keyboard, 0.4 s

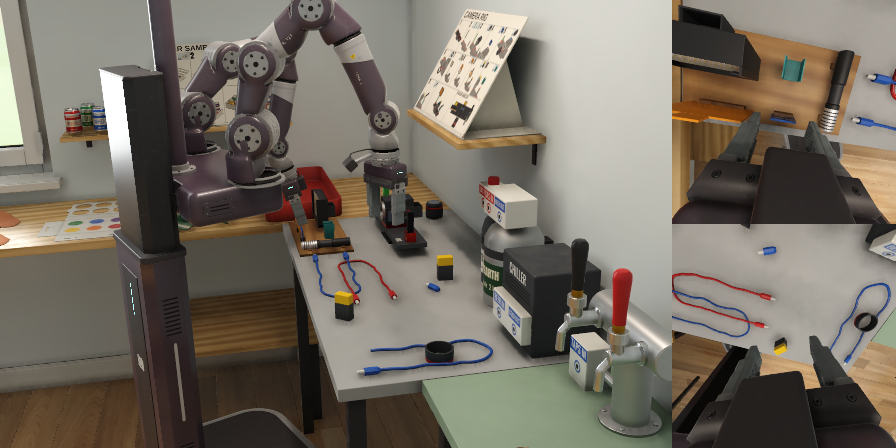R 91 534 1670, 0 100 1, 61 0 -79, 70. L -132 686 2163, 26 97 4, 16 0 -99, 65. Base. Camera 766, -1 31 95, 100 4 0

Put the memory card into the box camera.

L> a1 f28 x2
